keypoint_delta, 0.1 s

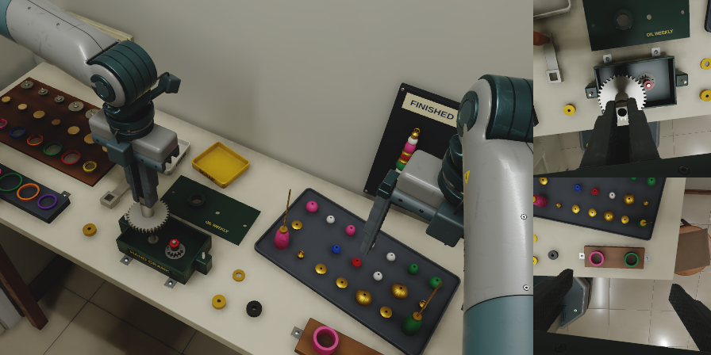R 230 529 313, 0 100 0, 83 0 -55, 128. L -162 673 525, 0 100 -1, 89 0 -45, 14. Camera 822, 5 76 65, 100 -7 0

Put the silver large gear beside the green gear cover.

R500500500500500499500500499 L512476506489499506513500494
